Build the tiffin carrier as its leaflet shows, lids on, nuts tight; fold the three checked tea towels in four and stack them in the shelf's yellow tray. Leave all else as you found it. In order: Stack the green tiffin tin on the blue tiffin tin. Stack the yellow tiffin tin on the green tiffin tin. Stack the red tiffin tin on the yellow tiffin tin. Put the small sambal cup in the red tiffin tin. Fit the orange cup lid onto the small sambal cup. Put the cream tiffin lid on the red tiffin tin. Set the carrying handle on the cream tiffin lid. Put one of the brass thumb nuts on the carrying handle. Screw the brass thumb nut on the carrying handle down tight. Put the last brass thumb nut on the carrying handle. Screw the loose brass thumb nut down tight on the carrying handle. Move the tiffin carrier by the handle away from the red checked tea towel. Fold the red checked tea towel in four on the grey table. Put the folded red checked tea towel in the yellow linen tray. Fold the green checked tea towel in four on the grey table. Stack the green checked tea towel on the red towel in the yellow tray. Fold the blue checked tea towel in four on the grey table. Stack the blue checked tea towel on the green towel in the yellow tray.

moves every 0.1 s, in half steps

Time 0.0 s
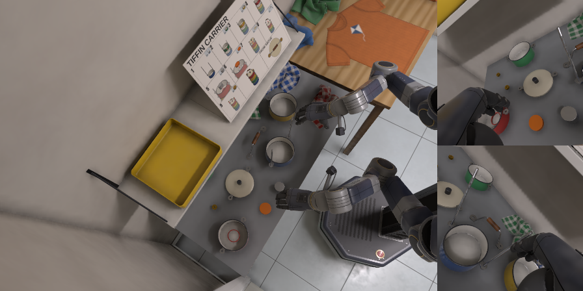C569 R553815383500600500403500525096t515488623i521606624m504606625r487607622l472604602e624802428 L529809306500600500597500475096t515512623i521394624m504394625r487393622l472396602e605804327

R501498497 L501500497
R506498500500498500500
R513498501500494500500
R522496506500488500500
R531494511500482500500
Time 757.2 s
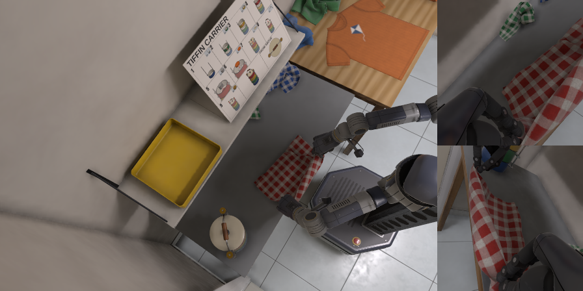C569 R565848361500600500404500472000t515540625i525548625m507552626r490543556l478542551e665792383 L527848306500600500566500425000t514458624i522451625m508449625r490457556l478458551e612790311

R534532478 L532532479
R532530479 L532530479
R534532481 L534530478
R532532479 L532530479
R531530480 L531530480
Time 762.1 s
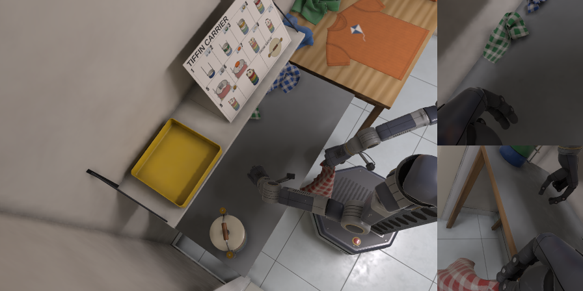C569 R577862353500600500404500472000t515540625i525548625m507552626r490543556l478542551e674790383 L498858340501600499544499410033t515477624i524429625m506429625r490460566l478461560e577791287

L495542507
L501536501
L501526499
L501518499
L503514500
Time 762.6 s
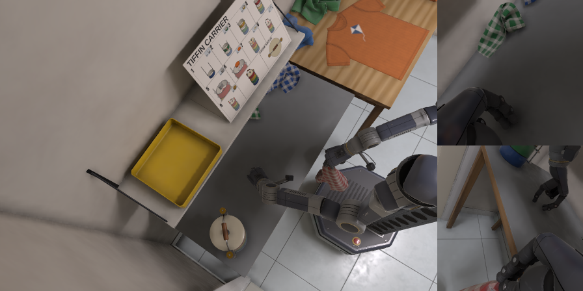C569 R577862353500600500404500472000t515540625i525548625m507552626r490543556l478542551e674790383 L498866340500600500544500410033t515477624i524429625m506429625r490460566l478461560e574790287

L503510500
L503504500
hold
L503500500
hold
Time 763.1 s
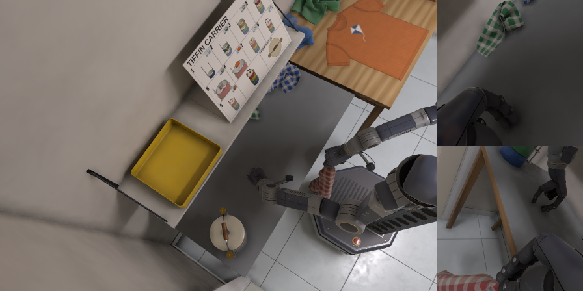C569 R577862353500600500404500472000t515540625i525548625m507552626r490543556l478542551e674790383 L498867340500600500544500410033t515477624i524430625m506429625r490460566l478461560e573790287

hold
hold
hold
hold
hold
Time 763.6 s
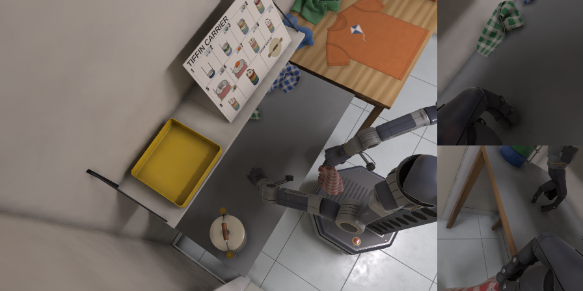C569 R577862353500600500404500472000t515540625i525548625m507552626r490543556l478542551e674790383 L498867340500600500544500410033t515477624i524430625m506429625r490460566l478461560e573790287

Lt499499500
hold
hold
hold
hold
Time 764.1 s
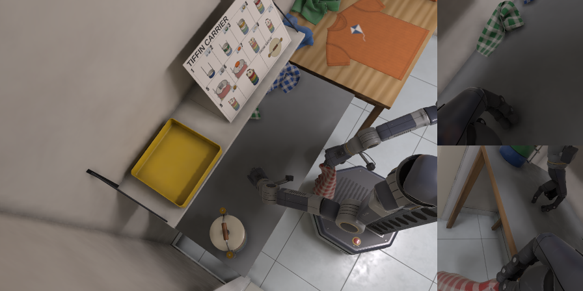C569 R577862353500600500404500472000t515540625i525548625m507552626r490543556l478542551e674790383 L498867340500600500544500410033t515477624i524430625m506429625r490460566l478461560e573790287

hold
hold
Lt500499501
hold
hold
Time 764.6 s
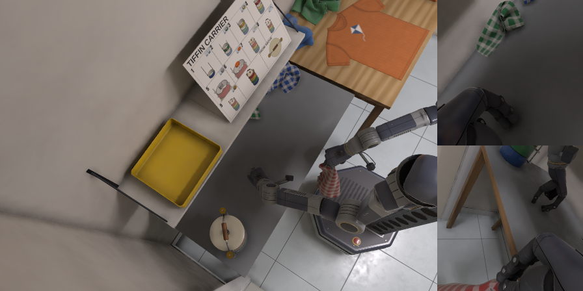C569 R577862353500600500404500472000t515540625i525548625m507552626r490543556l478542551e674790383 L498867340500600500544500410032t515476625i524430625m506429625r490460566l478461560e573790287

hold
hold
Lt500500499
hold
hold
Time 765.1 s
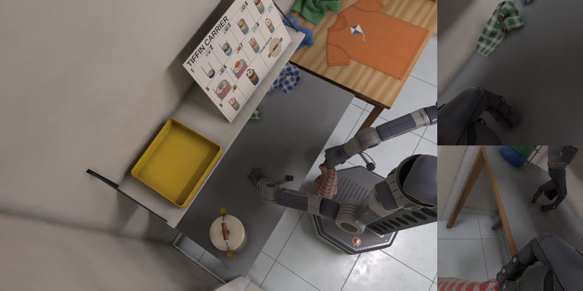C569 R577862353500600500404500472000t515540625i525548625m507552626r490543556l478542551e674790383 L498867340500600500544500410033t515477624i524430625m506429625r490460566l478461560e573790287

hold
hold
hold
hold
hold
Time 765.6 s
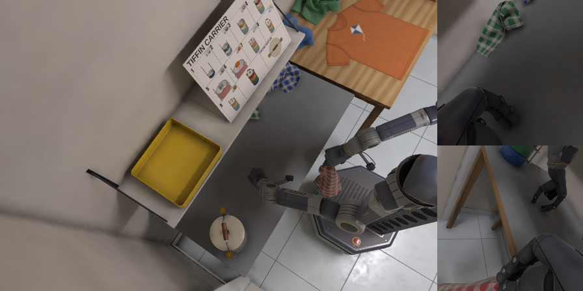C569 R577862353500600500404500472000t515540625i525548625m507552626r490543556l478542551e674790383 L498867340500600500544500410033t515477624i524430625m506429625r490460566l478461560e573790287

hold
hold
hold
hold
hold
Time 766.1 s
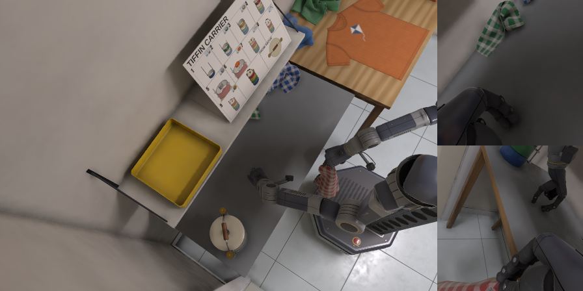C569 R577862353500600500404500472000t515540625i525548625m507552626r490543556l478542551e674790383 L498867340500600500544500410033t515477624i524430625m506429625r490460566l478461560e573790287

hold
hold
hold
hold
hold
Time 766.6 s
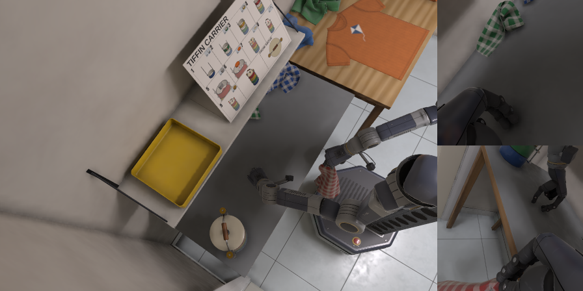C569 R577862353500600500404500472000t515540625i525548625m507552626r490543556l478542551e674790383 L498867340500600500544500410033t515477624i524430625m506429625r490460566l478461560e573790287

hold
hold
hold
hold
hold
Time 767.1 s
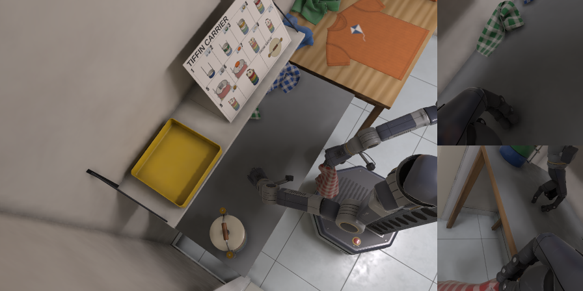C569 R577862353500600500404500472000t515540625i525548625m507552626r490543556l478542551e674790383 L498867340500600500544500410033t515477624i524430625m506429625r490460566l478461560e573790287

hold
hold
hold
hold
hold
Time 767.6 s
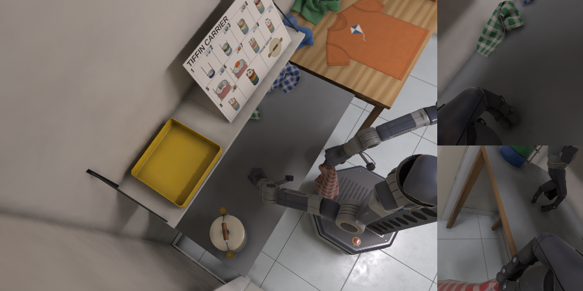C569 R577862353500600500404500472000t515540625i525548625m507552626r490543556l478542551e674790383 L498867340500600500544500410033t515477624i524430625m506429625r490460566l478461560e573790287

hold
hold
hold
hold
hold
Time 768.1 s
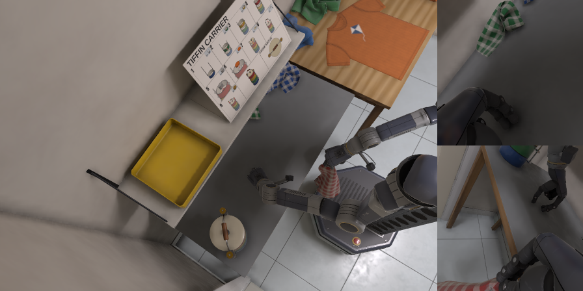C569 R577862353500600500404500472000t515540625i525548625m507552626r490543556l478542551e674790383 L498867340500600500544500410033t515477624i524430625m506429625r490460566l478461560e573790287

hold
Lt499499501
hold
hold
hold
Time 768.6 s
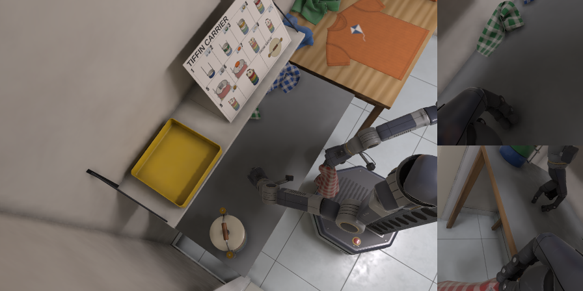C569 R577862353500600500404500472000t515540625i525548625m507552626r490543556l478542551e674790383 L498867340500600500544500410032t515476625i524430625m506429625r490460566l478461560e573790287

hold
Lt500500499
hold
hold
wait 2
R503486503500498500500 L503494500
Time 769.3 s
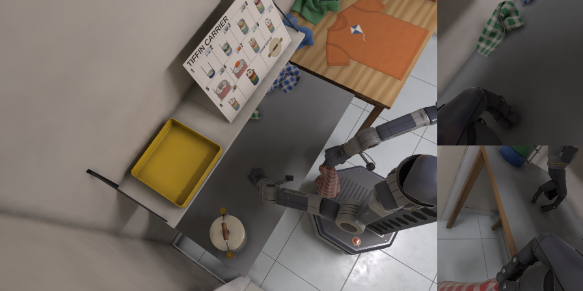C569 R577862353500600500404500472000t515540625i525548625m507552626r490543556l478542551e674790383 L498867340500600500544500410033t515477624i524430625m506429625r490460566l478461560e573790287

R504472507499496501500 L503486500503500497500t500502500i500498500m500499500
R505456509499494501500 L504478502503500494500
R506444513500490503500 L504472502503498494500t500503500i500497500m500497500
R506434516498490504500 L504468502505498493500
R508428517498488504500 L504464502505498490500t500503500i500498500m500497500
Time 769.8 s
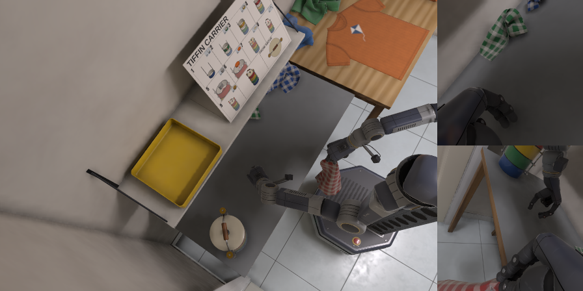C569 R578849356498600499406498466000t515540625i525548625m507552626r490543556l478542551e678789382 L499862341505600503545500411038t515479624i524427625m506427625r490460566l478461560e574790287

R508426517498488504500 L506464503505498490500t500502500
R508426517497488503500 L508466503505498490500t500502500i500498500m500498500
R506426519497488503500 L508466503505498490500
R506428519498488504500 L510466505505498490500t500502500i500498500m500498500
R506430519498488504500 L512468505506500489500m500499500
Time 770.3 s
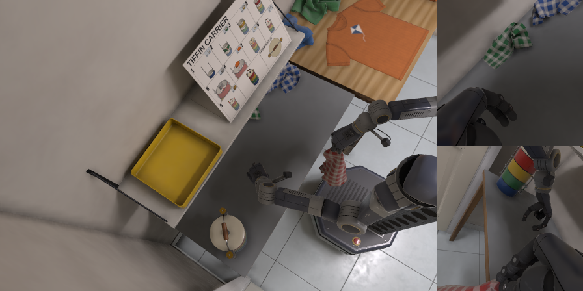C569 R579829361494600497411493455000t515540625i525548625m507552626r490543556l478542551e681788382 L501852342514599507547500412043t515482624i524424625m506424625r490460566l478461560e574790286

R506430519496486504500 L517472507506500489500m500499500
R503430521494486505500 L517472509506498489500
R503432524495486507500 L517474509506498489500
R503434524494486508500 L519476510506498489500
R504436523493484507500 L521478511506500489500
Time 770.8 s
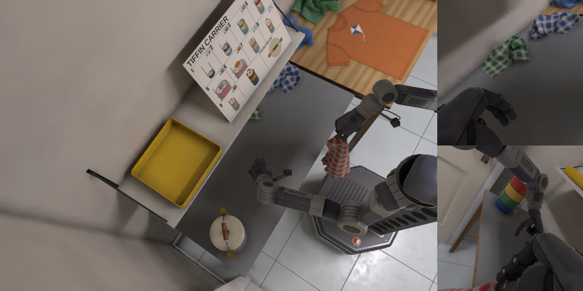C569 R580810366488599491418485444000t515540625i525548625m507552626r490543556l478542551e677789381 L505845344524596513548500412045t515483624i524423625m506423625r490460566l478461560e574790286

R503438524493484507500 L521478511508500490500
R502438526491484508500 L519480510506500492500
R502440526491484508500 L519480510505498490500
R502440526492484510500 L521478511506498489500
R503440527491484511500 L521478511506500489500
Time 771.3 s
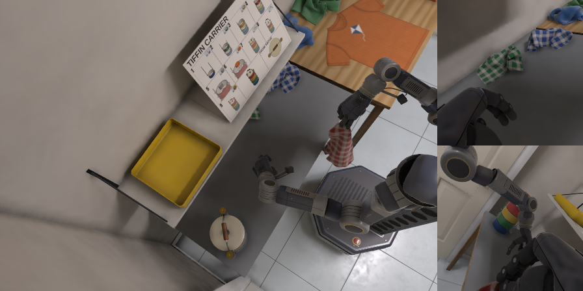C569 R580793373482597482430475434000t514540625i525547625m507552626r490543556l478542551e664792380 L511839348533592519549501413045t515483624i524423625m506423625r490460566l478461560e576790287

R503440527490482509500 L522480510506500489500
R500442527491482508500 L521480511506498489500
R497444527491484508500 L521480511506498489500
R496446528490484507500 L521478511506500489500
R493450528490484507500 L521478511506500489500
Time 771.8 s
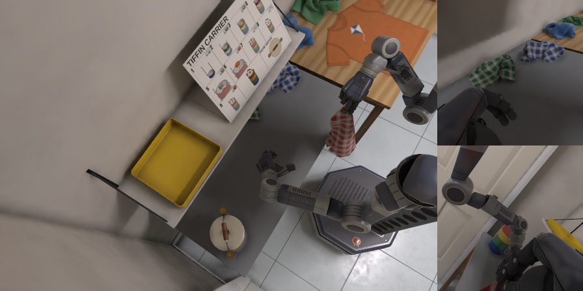C569 R579777380478593470444462426000t514540625i525547625m507552626r490543556l478542551e644793385 L516834351542587525550500413045t515483624i524423625m506423625r490460566l478461560e577791287

R489456529493484507500e451490553 L519480510506500489500
R487460530493486507500e468488569 L521480508505500490500
R487466533493486504500e474484567 L522480510506498492500
R483470532494486503500e473480559 L521480511508498490500
R480474532494488503500e473480554 L521480511506500489500
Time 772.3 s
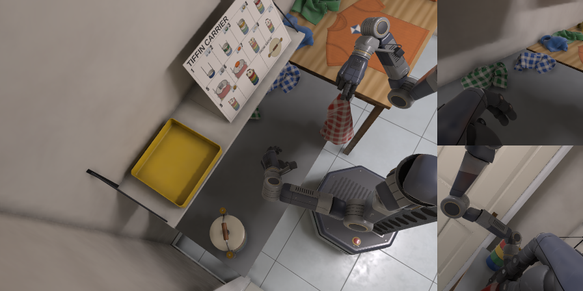C569 R575766389478589461456455422000t514540625i525547625m507552626r490543556l478542551e634788401 L522828354550581530551501414045t515483624i524423625m506423625r490460566l478461560e579791288

R479476530494488503500e473480548 L522478510506500489500
R480476529494488503500e476478546 L521478508506498489500
R479476527496488504500e479474546 L519480510506498489500
R477478529496488504500e482474546 L519482510505500490500
R479478530494490503500e483472547 L518484508506500492500
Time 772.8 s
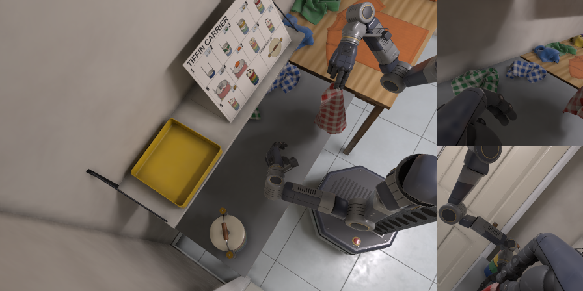C569 R568760397481587454467450420000t514540625i525547625m507552626r490543556l478542551e628782414 L527823357558574535551500414045t515483624i524423625m506423625r490460566l478461560e581792289

R483482526494490503500e487474539 L514486506505500493500
R488486519497492503500e490478531 L511490503503500494500
R492490510 L507494502
hold
hold
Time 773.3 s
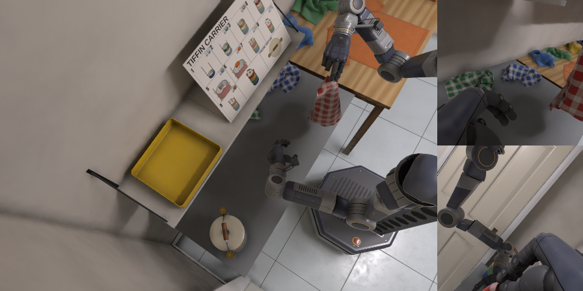C569 R565757402483585450472447420000t514540625i525547625m507552626r490543556l478542551e626777421 L529821358561571536551500414045t515483624i524423625m506423625r490460566l478461560e582792289

hold
hold
hold
hold
R504500499
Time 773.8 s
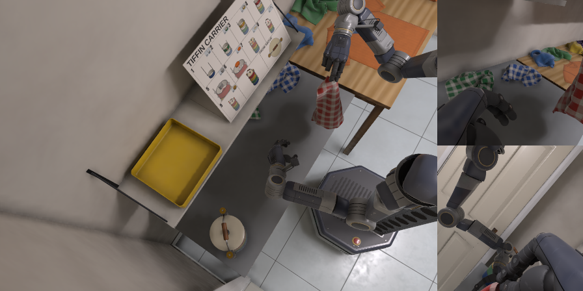C569 R565757401482585450472447420000t514540625i525547625m507552626r490543556l478542551e626778421 L529821358561571536551500414045t515483624i524423625m506423625r490460566l478461560e582792289

R506500497500498500500
hold
hold
R501498499
hold
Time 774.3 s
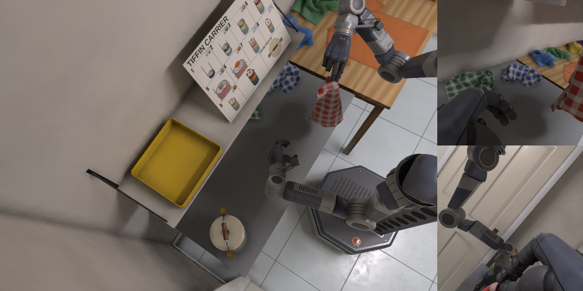C569 R565757401483585450473447419000t514540625i525547625m507552626r490543556l478542551e626778421 L529821358561571536551500414045t515483624i524423625m506423625r490460566l478461560e582792289

hold
hold
hold
hold
hold
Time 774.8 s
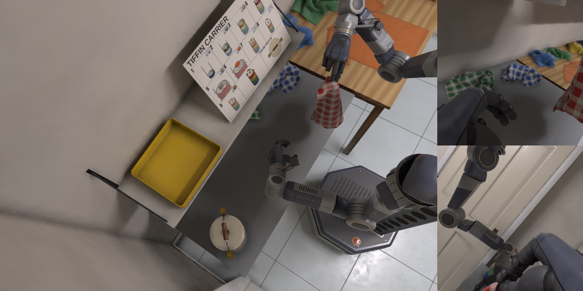C569 R565757401483585450473447419000t514540625i525547625m507552626r490543556l478542551e626777421 L529821358561571536551500414045t515483624i524423625m506423625r490460566l478461560e582792289

hold
hold
hold
hold
hold
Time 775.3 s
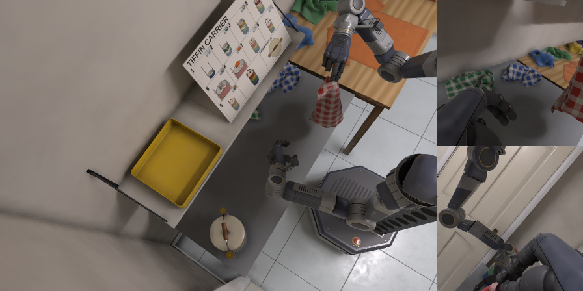C569 R565757401483585450473447419000t514540625i525547625m507552626r490543556l478542551e626777421 L529821358561571536551500414045t515483624i524423625m506423625r490460566l478461560e582792289

hold
hold
hold
hold
hold
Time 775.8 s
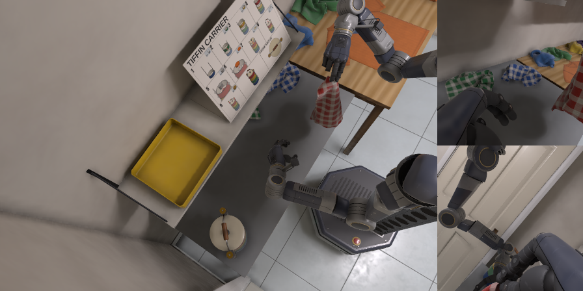C569 R565757401483585450473447419000t514540625i525547625m507552626r490543556l478542551e626777421 L529821358561571536551500414045t515483624i524423625m506423625r490460566l478461560e582792289

hold
hold
hold
hold
hold
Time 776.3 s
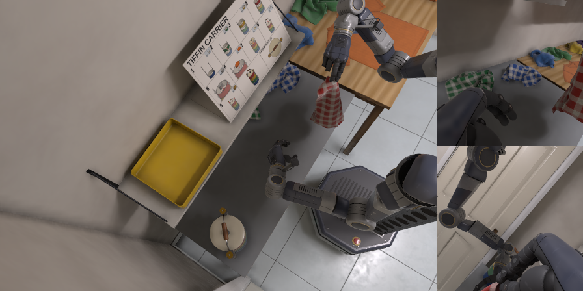C569 R565757401483585450473447419000t514540625i525547625m507552626r490543556l478542551e626777421 L529821358561571536551500414045t515483624i524423625m506423625r490460566l478461560e582792289

hold
hold
hold
hold
hold
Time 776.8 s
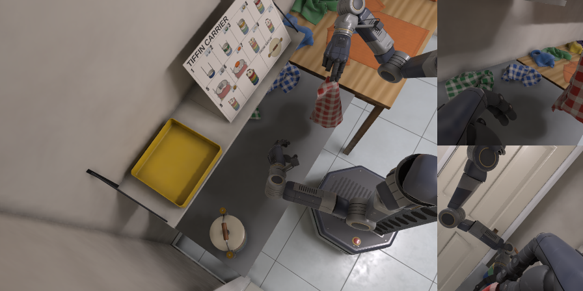C569 R565757401483585450473447419000t514540625i525547625m507552626r490543556l478542551e626777421 L529821358561571536551500414045t515483624i524423625m506423625r490460566l478461560e582792289

hold
hold
L504500507500504500500
L506500519500510500500
L510502532500516500500
L511502542500520500500
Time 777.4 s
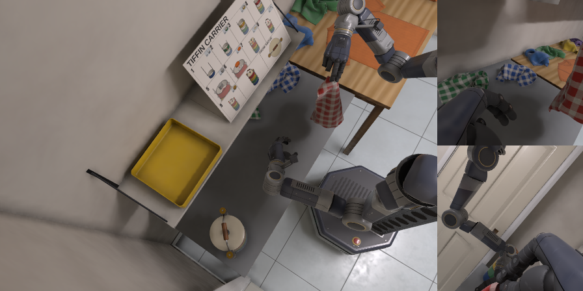C569 R565757401483585450473447419000t514540625i525547625m507552626r490543556l478542551e626777421 L530821362563571532545500411045t515483624i524423625m506423625r490460566l478461560e578791289

L510504547500524500500e442484498
L514504552500526500500e435480505
L514504552500526500500
L514504552501526501500
L517504552501526501500
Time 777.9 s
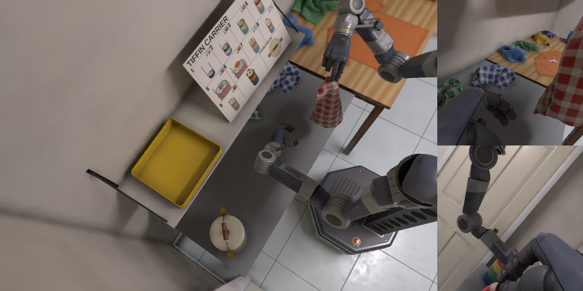C569 R565757401483585450473448419000t514540625i525547625m507552626r490543556l478542551e626778421 L534822375569571515522500402045t515483624i524423625m506423625r490460566l478461560e561786292

L520504552500524500500
L524506548500522500500
L530506545501520501500
L533508540501518501500
L532508536500514500500
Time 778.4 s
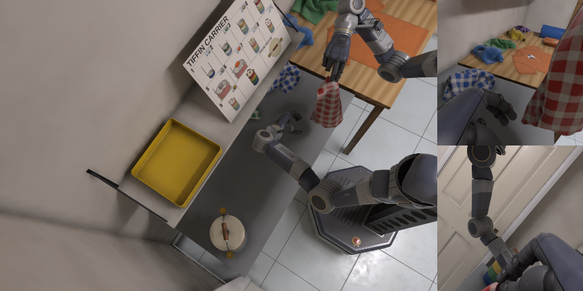C569 R565757401483585450473447419000t514540625i525547625m507552626r490543556l478542551e626778421 L541825388571571500501500400045t515483624i524423625m506423625r490460566l478461560e552780304

L531508531500512500500
L531508529500512500500
L529506523500510500500
L522504518501508501500
L514502509
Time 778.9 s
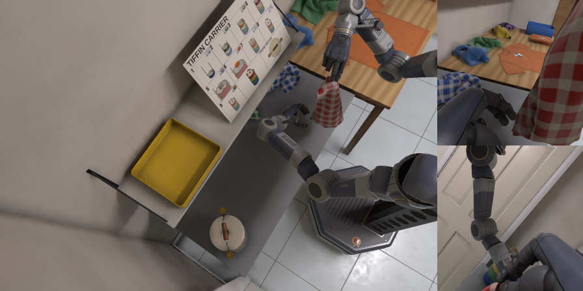C569 R565757401483585450473447419000t514540625i525547625m507552626r490543556l478542551e626778421 L548827396570571493490500401045t515483624i524423625m506423625r490460566l478461560e551778312

hold
hold
hold
hold
hold
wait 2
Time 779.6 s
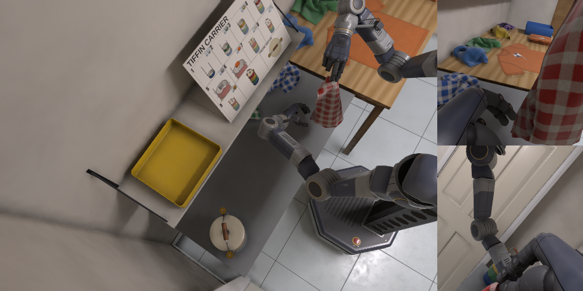C569 R565757401483585450473447419000t514540625i525547625m507552626r490543556l478542551e626778421 L549827396570571493490500401045t515483624i524423625m506423625r490460566l478461560e551778312

L511506498
L520512498
L525514501
L527514500
L526512496
